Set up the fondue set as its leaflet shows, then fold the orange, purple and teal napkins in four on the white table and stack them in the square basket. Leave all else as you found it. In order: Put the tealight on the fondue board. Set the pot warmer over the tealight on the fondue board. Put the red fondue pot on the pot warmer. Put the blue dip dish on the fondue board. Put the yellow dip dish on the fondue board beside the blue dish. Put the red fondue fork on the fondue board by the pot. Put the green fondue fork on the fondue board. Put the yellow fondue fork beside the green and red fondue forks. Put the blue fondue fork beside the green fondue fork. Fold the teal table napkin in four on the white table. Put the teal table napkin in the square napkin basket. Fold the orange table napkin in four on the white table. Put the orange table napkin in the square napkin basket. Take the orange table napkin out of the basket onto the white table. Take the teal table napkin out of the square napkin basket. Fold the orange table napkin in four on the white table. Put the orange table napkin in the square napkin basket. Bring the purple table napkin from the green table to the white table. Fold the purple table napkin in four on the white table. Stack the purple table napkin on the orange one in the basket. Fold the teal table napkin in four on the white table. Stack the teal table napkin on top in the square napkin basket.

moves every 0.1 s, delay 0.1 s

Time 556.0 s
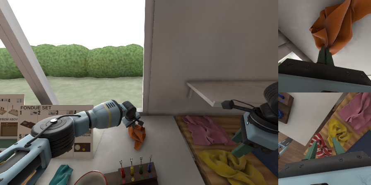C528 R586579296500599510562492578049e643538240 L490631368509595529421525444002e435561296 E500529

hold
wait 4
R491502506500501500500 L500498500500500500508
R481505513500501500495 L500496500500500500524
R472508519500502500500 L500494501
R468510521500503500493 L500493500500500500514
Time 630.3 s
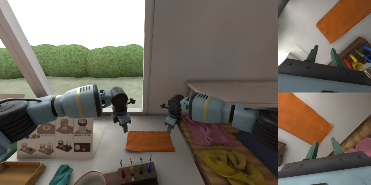C528 R551622348500600500567500574044e598548290 L478601337501600509561506421043e412542293 E500529

R498500493500518500500 L479483486500484499500
R498500494500518500500 L478483487500483499503
R498501493500518501500 L475484487500483498500
R498502493500518501503 L474484487500483498500
R498502494500518501500e503498499 L472485486500483498500
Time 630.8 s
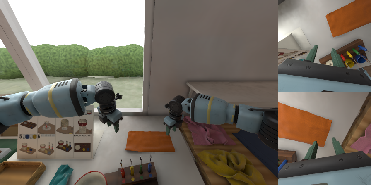C528 R550622345500600500586500551048e601548289 L468592331500599511581506441046e399537287 E500529

R498502494499518501500e502497499 L470486485500483499500e473492481
R498503494499518500500 L469488484500483499500e474493480
R498505494500518500503 L468488485500483498503e472496477
R498506494500517501500 L466491484500483498500e473499476
R498505495500516501500 L468492485500485499500e475499476
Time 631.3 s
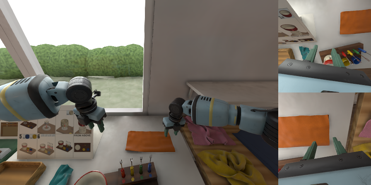C528 R549623341499600500598501519054e602547288 L452585323500599512595504469046e384535276 E500529

R498505495500512500500 L476495489500489499500e483500482
R499503498500508500500 L485497494500493499500
R499501500 L493499497
hold
hold
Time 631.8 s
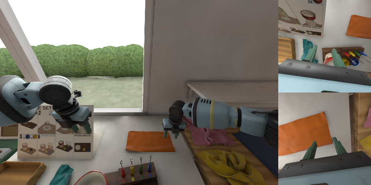C528 R548626339498600500600502496054e602548288 L439582317500599512600501490049e375535267 E500529

hold
R500504501
R500509502
R500514503500499500500
R500516504
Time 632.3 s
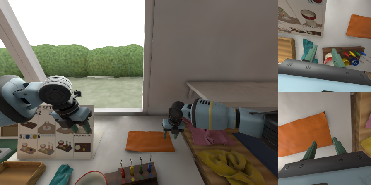C528 R548628340498600500600502497054e602549288 L439582317500599512600501490049e375535267 E500529

R500517504500499500500
R499517503500499500500
R499518502500499500500
R500517502500499500500
R501518501500499500500
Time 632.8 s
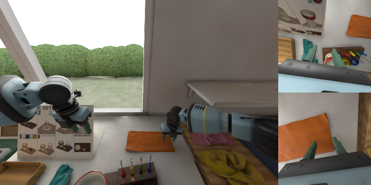C528 R547637342498600500600502499054e599555289 L439582317500599512600501490049e375535267 E500529

R500517500
R500513500
R500512499
L500501502
hold
